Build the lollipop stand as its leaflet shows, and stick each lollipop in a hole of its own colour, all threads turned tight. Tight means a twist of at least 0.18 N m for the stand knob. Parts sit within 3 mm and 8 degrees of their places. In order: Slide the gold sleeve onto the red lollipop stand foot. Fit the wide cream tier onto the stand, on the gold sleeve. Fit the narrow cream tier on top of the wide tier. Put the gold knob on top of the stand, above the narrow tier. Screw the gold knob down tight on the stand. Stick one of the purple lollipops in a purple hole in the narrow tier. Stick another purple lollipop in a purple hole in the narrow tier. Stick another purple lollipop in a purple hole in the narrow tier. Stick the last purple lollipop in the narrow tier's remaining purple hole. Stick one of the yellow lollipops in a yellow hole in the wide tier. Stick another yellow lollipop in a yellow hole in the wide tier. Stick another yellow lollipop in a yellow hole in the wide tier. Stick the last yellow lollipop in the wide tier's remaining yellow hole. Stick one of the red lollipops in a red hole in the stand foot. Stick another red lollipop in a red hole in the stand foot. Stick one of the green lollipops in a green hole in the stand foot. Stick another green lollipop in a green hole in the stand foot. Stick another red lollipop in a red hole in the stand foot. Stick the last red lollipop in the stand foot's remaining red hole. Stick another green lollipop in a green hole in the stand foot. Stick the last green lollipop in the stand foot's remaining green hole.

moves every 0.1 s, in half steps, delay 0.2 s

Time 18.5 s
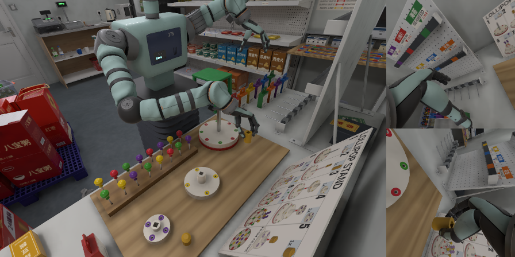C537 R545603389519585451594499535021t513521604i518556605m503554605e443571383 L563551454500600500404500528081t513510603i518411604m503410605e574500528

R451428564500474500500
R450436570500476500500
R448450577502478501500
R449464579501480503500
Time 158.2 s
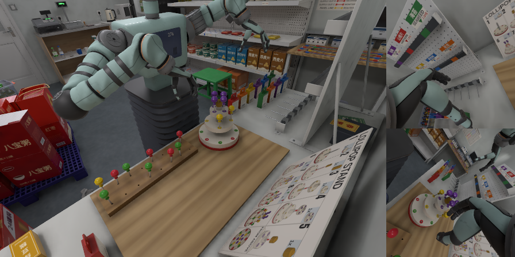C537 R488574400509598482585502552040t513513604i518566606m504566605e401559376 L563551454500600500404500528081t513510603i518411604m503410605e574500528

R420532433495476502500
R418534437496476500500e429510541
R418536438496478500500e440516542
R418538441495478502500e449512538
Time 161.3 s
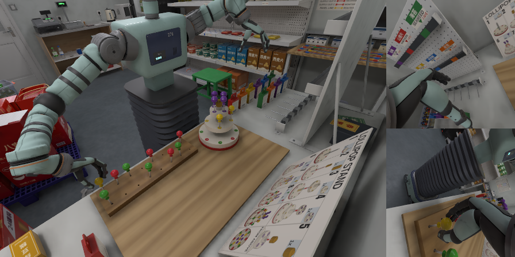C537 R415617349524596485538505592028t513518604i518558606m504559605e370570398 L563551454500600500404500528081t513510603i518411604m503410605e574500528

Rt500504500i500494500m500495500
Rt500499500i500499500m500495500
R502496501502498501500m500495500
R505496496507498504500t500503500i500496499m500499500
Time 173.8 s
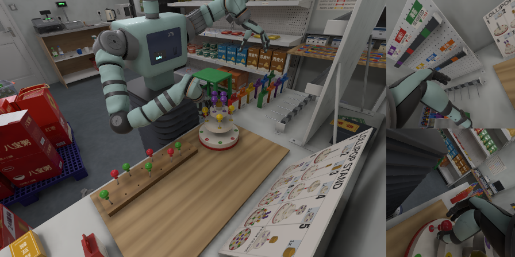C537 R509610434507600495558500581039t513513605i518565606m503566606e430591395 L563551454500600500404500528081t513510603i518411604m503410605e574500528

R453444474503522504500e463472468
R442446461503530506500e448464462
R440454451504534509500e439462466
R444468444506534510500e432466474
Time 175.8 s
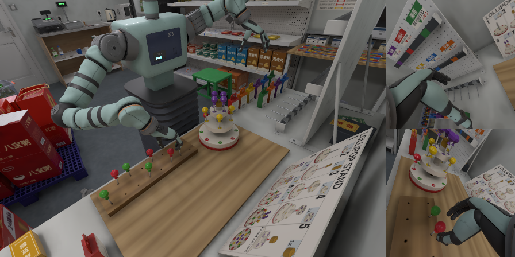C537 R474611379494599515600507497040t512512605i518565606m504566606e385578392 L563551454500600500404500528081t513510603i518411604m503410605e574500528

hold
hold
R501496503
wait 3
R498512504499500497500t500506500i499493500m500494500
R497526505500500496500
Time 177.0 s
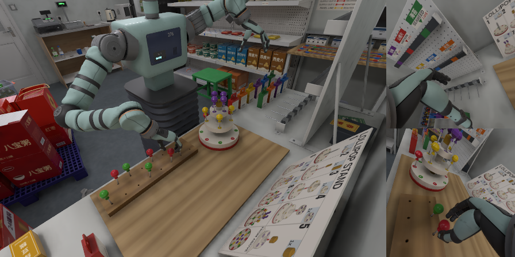C537 R474616380496599514600505497026t513519605i518557606m504559606e384582396 L563551454500600500404500528081t513510603i518411604m503410605e574500528

Rt500499500i500499500m500495500
Ri500500499m500494499
Rt500504499i500495499m500499499
Rt501511498i500492498m500499499
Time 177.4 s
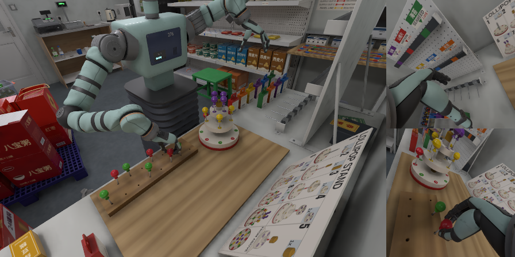C537 R474617380496599514600505497022t512519605i518554606m504554606e385583396 L563551454500600500404500528081t513510603i518411604m503410605e574500528

R495496502501500494500t501512497
R491492500503500490500t501511498m500498499
R493476501502500492500i499493498
R499460502
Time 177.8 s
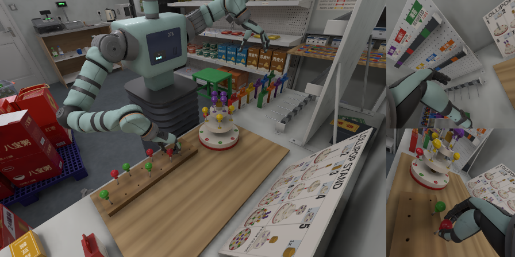C537 R473617380498599515600502497019t513521604i518552606m504554605e383583398 L563551454500600500404500528081t513510603i518411604m503410605e574500528

R512452500500496500500
R528450499500490500500
R553450500500482500500
R576450499500476500500e586488452
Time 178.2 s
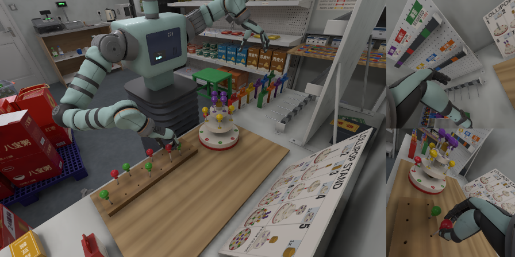C537 R475609379500599515600500499019t513521605i518552606m503553605e385578393 L563551454500600500404500528081t513510603i518411604m503410605e574500528

R589458504500474500500
R594470511500470500500t501511497i499491497m500497499
R594482520500468500500t501512497i499490497
R595490527499468497500t501513497
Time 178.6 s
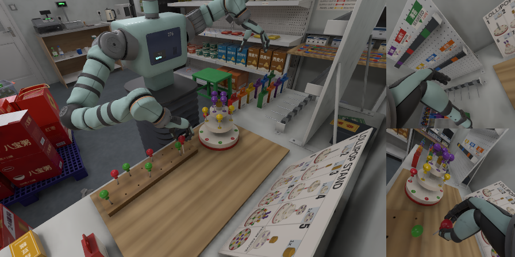C537 R492600379497599516598500518019t513521605i518552606m503553605e406575383 L563551454500600500404500528081t513510603i518411604m503410605e574500528

R593498535499466497500
R589506542498466499500t501512497e608504512
R585514549498468499500e602506522
R579518555499470497500e596502528
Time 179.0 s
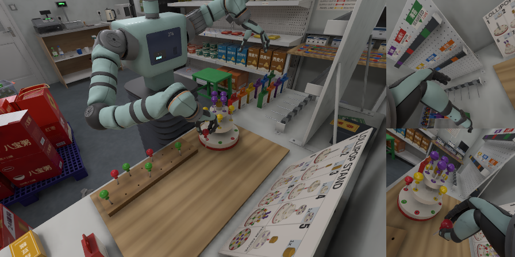C537 R513599385493599515590500543019t512521604i517552606m503553605e431574382 L563551454500600500404500528081t513510603i518411604m503410605e574500528

R574518561499472497500e589500533
R567518565499476497500
R553514557498482499500
R537510545498488499500
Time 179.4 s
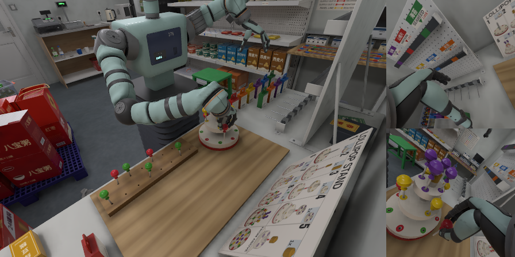C537 R531603397490599513578500563019t512521604i517552606m503553605e450574389 L563551454500600500404500528081t513510603i518411604m503410605e574500528

R518504526
R502498508501498498500
hold
hold
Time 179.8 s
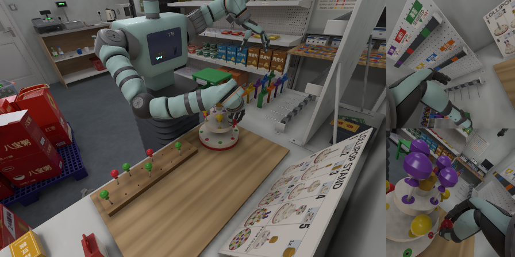C537 R538605405489599511573500568019t512521604i517552606m503553605e456574392 L563551455500600500404500528081t513510603i518411604m503410605e574500528

hold
hold
R497498501
R496498498
hold
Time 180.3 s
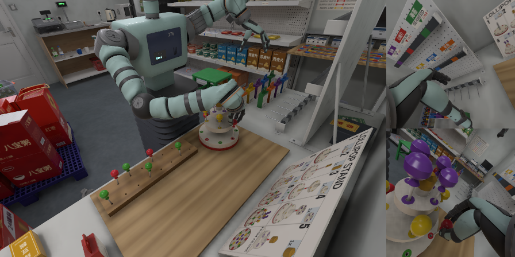C537 R538605405489599512573500569019t512521604i517552606m503553605e456574392 L563551454500600500404500528081t513510603i518411604m503410605e574500528

hold
hold
R497502505
R496506507501500498500
R495510504
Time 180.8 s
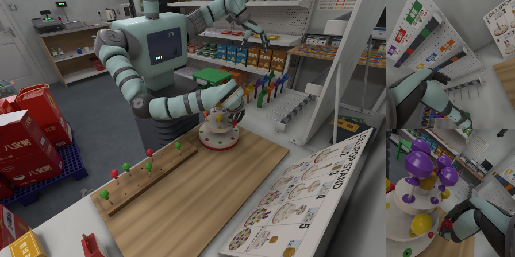C537 R538606405489599512573500569019t512521604i517552606m503553605e456574392 L563551454500600500404500528081t513510603i518411604m503410605e574500528

R496512503
R499514502
R497512501
R497506501
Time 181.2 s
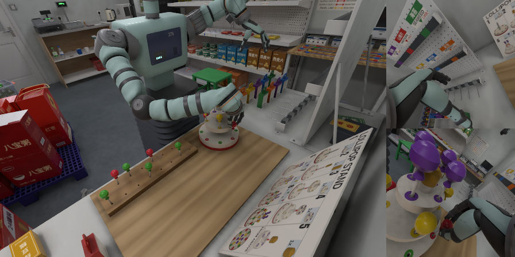C537 R538609406490599512573499569019t512521604i517552606m503553605e456576393 L563551454500600500404500528081t513510603i518411604m503410605e574500528

hold
Rt500512497i500489496
hold
R497498501t500509498i500492497m500498499
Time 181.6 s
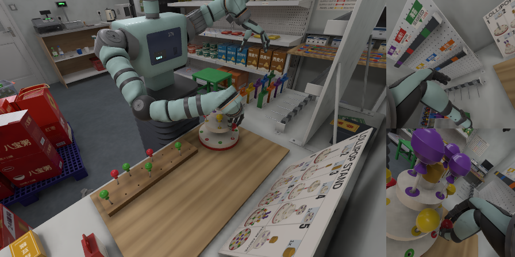C537 R537610406490599512573499569019t512521604i518552606m503553605e456576393 L563551454500600500404500528081t513510603i518411604m503410605e574500528

R497504501t501503500i499498500m500499500
R497510501t501500500i499501500m500501500
R497508501t501499500i499502500
R497506501t501499500i500502500m500502500
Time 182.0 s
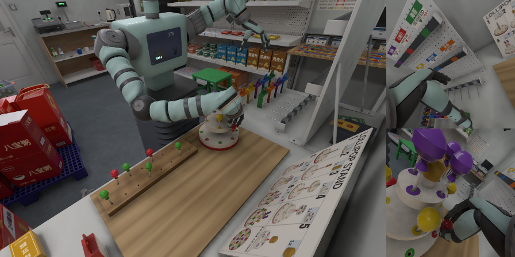C537 R537612406490599512573499569021t512520605i518553606m503554605e455577394 L563551454500600500404500528081t513510603i518411604m503410605e574500528

Rt500498500i500503500m500503500
Rt500495500i500507500m500507500
R498494499t500492500i500512500m500510500
R498490499t500495500
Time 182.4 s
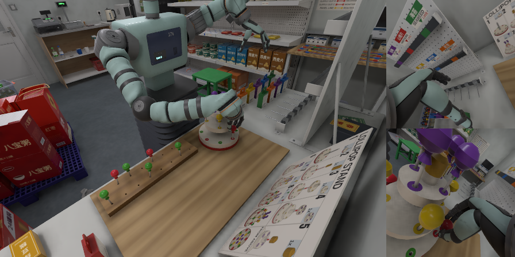C537 R537613406490599512573499569027t512517605i518556606m503557605e455578394 L563551454500600500404500528081t513510603i518411604m503410605e574500528

R497480496i500506500
R495470493i500501499
R482462479497500496500
R468458462494500494500t501501500
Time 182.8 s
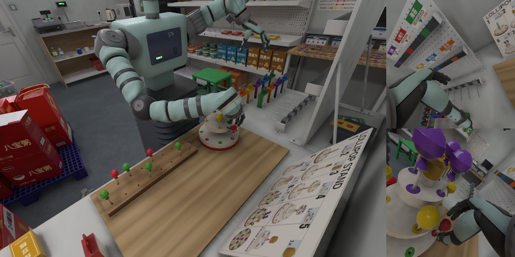C537 R537609405490599512573499569040t512512605i518566606m503565605e455576393 L563551454500600500404500528081t513510603i518411604m503410605e574500528

R450458450493498492500
R434462445492496489500
R420474451491496488500
R409490461491496488500e411520483
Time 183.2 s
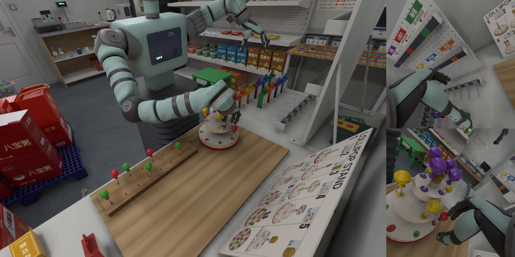C537 R525600393498600505572498570040t513513605i518565605m503566605e444574386 L563551454500600500404500528081t513510603i518411604m503410605e574500528

R404502475491496488500e403528497
R401512484489496487500e399530506
R401520493489496487500
R402528500491496488500
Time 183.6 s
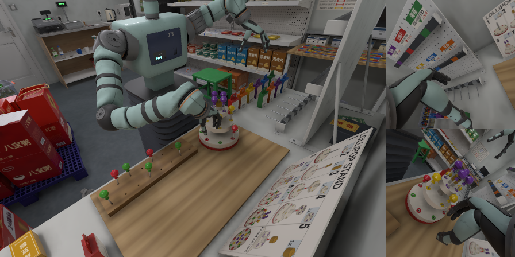C537 R507601387508600498570496572039t513513605i518565605m503566605e422579384 L563551454500600500404500528081t513510603i518411604m503410605e574500528

R404530504491496491500
R409532507491498491500
R426528509495498493500e425522545
R445522508497498496500
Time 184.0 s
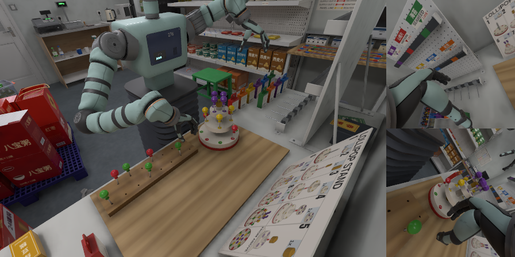C537 R485608387518598490568495573039t513513605i518565605m503566605e399585392 L563551454500600500404500528081t513510603i518411604m503410605e574500528

R471512507
R491504504
hold
hold
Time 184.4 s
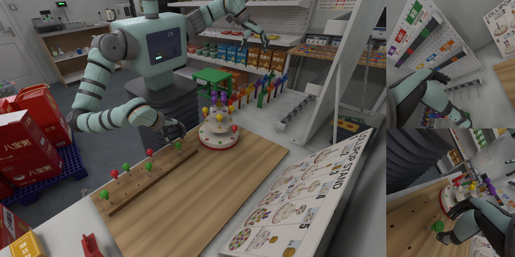C537 R479611388519598489567495574039t513513605i518565605m503566605e391587397 L563551454500600500404500528081t513510603i518411604m503410605e574500528

hold
hold
hold
R501496503
hold
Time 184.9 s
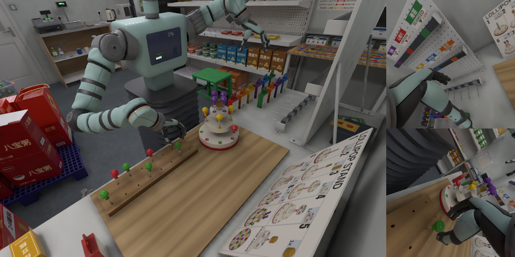C537 R479611388519598490567495574039t513513605i518565605m503566605e391587397 L563551454500600500404500528081t513510603i518411604m503410605e574500528

hold
R499498502
hold
R499504502498500499500t500505500i500495500m500495500
R500516500
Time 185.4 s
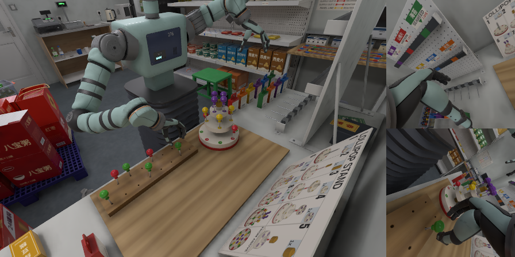C537 R479611388519598490567495574039t513513605i518565605m503566605e392587397 L563551454500600500404500528081t513510603i518411604m503410605e574500528

R502524501t500505500m500495500
R501524503t500505500i500496500m500495500
R499516502t500504500i500496500m500495500
R499506502t500505500i500496500m500495500
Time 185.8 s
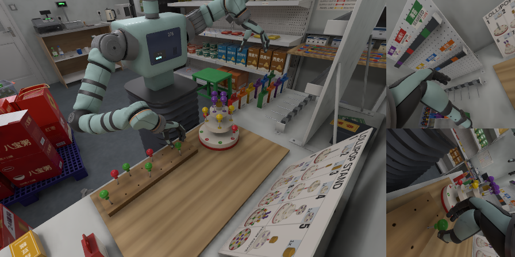C537 R480615388519598489567495574030t513518605i518561605m503560605e392590399 L563551454500600500404500528081t513510603i518411604m503410605e574500528

Rt500505500i500496500m500495500
Rt500505500i500496500m500495500
Rt500501499i500501500m500499499
Rt500505498i500498499m500499499
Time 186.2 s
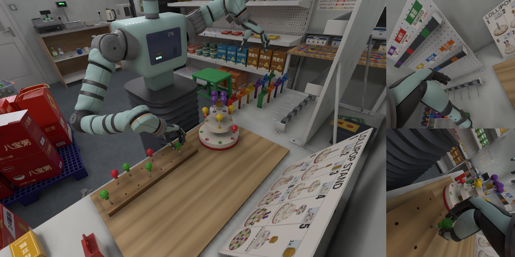C537 R480617388519598489567495574021t513522605i518556605m503555606e392590399 L563551454500600500404500528081t513510603i518411604m503410605e574500528

R504496502500500504500t500510497i500496499m501498499
R509494500500500512500t500512497i500494499m501496499
R509484500500500512500
R504468502501500507500i500494498m500495498
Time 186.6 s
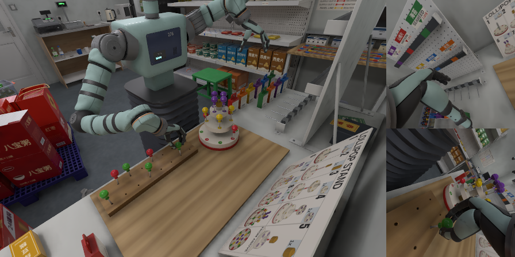C537 R481617388515598489567498574020t513524604i518556605m504556606e394589397 L563551454500600500404500528081t513510603i518411604m503410605e574500528

R501458510m500494498
R506460522e509490489
R514468544t501508498i499495499m500495498e516502495
R527476572e523510499
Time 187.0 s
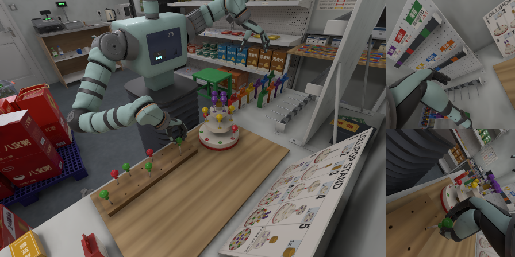C537 R482610390512599489567500574019t513524604i518556605m503555605e396585393 L563551454500600500404500528081t513510603i518411604m503410605e574500528

R533484589500504500500e530518503
R535488597501512498500t501509498e535524510
R534490599501522498500t501510498i500494499e540530518
R534492599501528498500e550536525
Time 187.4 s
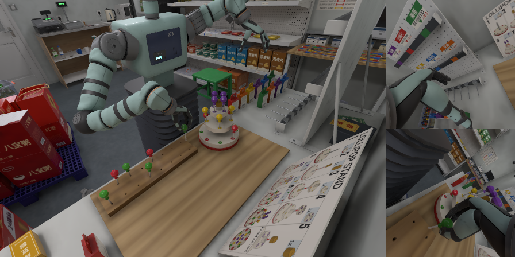C537 R489606408511599488571500571019t513523604i517556605m503555605e402588394 L563551454500600500404500528081t513510603i518411604m503410605e574500528

R539494595501532498500i500494498e560538531
R541496591501534498500t500510497e571538537
R549496584503536499500e581534543
R561496575503536499500e594530550
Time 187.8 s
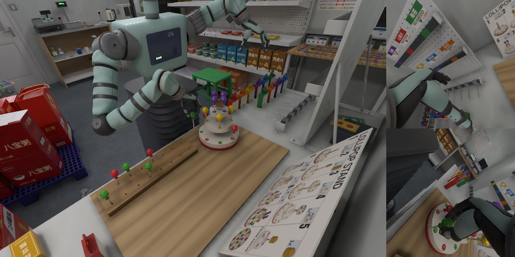C537 R498606429508599486586500552019t514523605i518555605m503555605e415596400 L563551454500600500404500528081t513510603i518411604m503410605e574500528

R575498555500534500500e595522552
R588500531500532500500
R584500510501526498500
R566502496501518498500e554482498
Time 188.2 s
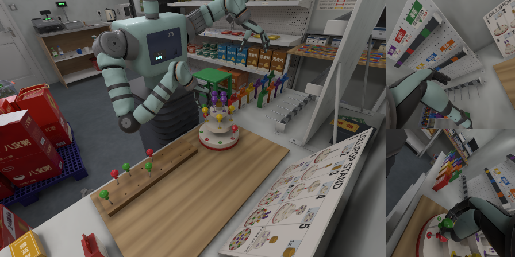C537 R517606441504599485597500525019t513523604i518555605m503555605e436601411 L563551455500600500404500528081t513510603i518411604m503410605e574500528

R543502489499510497500e533476477
R516500491498504499500e513486484
Rt501509498i499496499m500496499e500496496
R496498500501500498500t500507498i500497499m500497499
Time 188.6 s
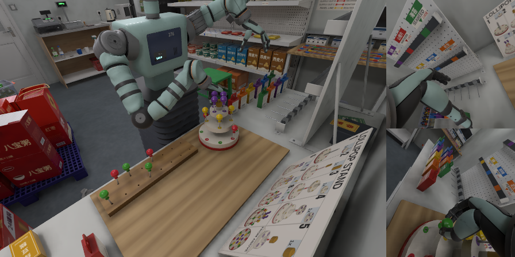C537 R525607440503599484598500518019t513523604i518555605m503555605e445597410 L563551454500600500404500528081t513510603i518411604m503410605e574500528

hold
hold
R496502498
R493506496
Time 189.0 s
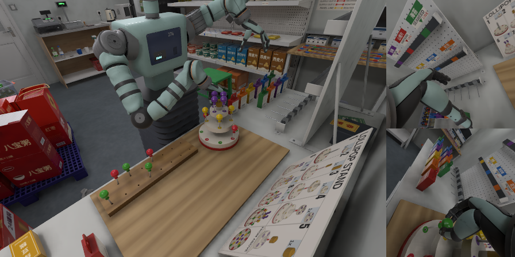C537 R525607440503599484598499518020t513523604i518556605m503555605e444597410 L563551455500600500404500528081t513510603i518411604m503410605e574500528

R495506497
R496508498
R497510501
R497510501
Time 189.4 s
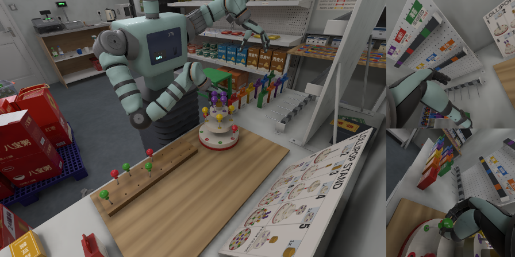C537 R524609439503599484598499518020t513523604i518556605m503555605e443598409 L563551454500600500404500528081t513510603i518411604m503410605e574500528

R497506501
hold
hold
hold
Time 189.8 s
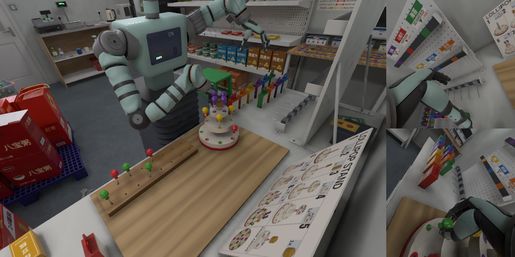C537 R524611440503599484598500518020t513523604i518556605m503555605e442598410 L563551454500600500404500528081t513510603i518411604m503410605e574500528

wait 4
R496504498t500503500i500498500m500498500
R496510498t501500500i500499500m500499500
R497510501t500499500i500501500m500501500
R497506501t500499500i500502500m500502500
R497502501t500498500i500503500m500503500
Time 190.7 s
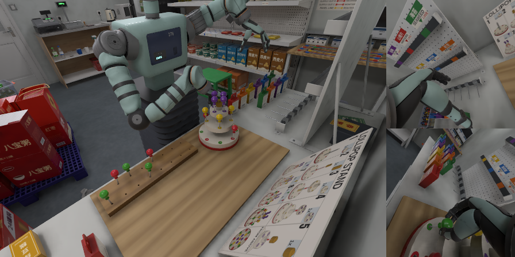C537 R524612439503599484598499518021t514522605i518556605m503555606e441599410 L563551454500600500404500528081t513510603i518411604m503410605e574500528

Rt500497500i500503500m500503500
R497494501t500493500i500508500m500509500
R497490501t499493500i500506500
R495478504
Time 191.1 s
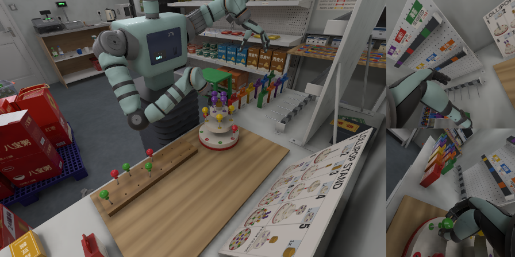C537 R524613439503599484598500518027t513519604i518559605m503558606e440599410 L563551454500600500404500528081t513510603i518411604m503410605e574500528

R493464508502502501500i500502500
R484446512505504503500
R475428516507504504500e529486498
R466416508509506505500e533462466
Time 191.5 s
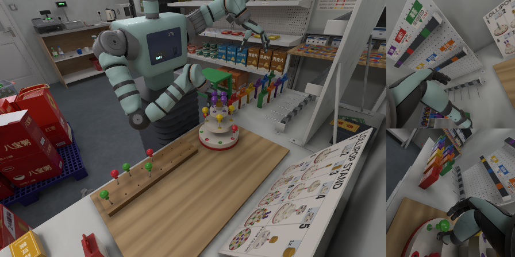C537 R523607441503599486599500517039t513513604i518565605m503566606e443598410 L563551454500600500404500528081t513510603i518411604m503410605e574500528

R459408496513508505500e531448444
R451414473515508506500e512446436
R446428452516508509500e486446430
R443448434516508509500e455458436
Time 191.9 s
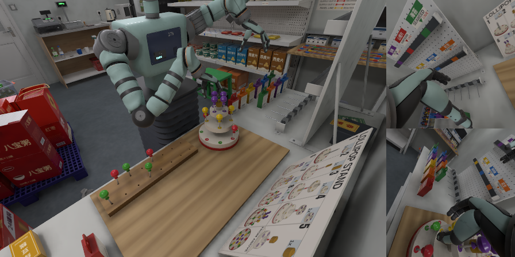C537 R515589441500600494599501512040t513513604i518565605m503566606e448589400 L563551455500600500404500528081t513510603i518411604m503410605e574500528

R441468424517508507500e431478451
R441486417517508507500e415498467
R443500413515508506500e411508483
R444512412515508506500e410516498
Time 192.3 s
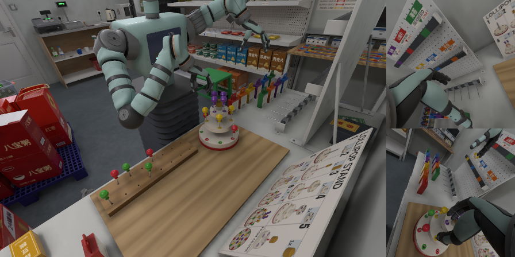C537 R502580424494600508600505506040t513513604i518565605m503566606e435584390 L563551454500600500404500528081t513510603i518411604m503410605e574500528

R445522413513506505500e416520508
R444528416507504504500e424520517
R443530418503504504500e433520522
R443534421e443520525
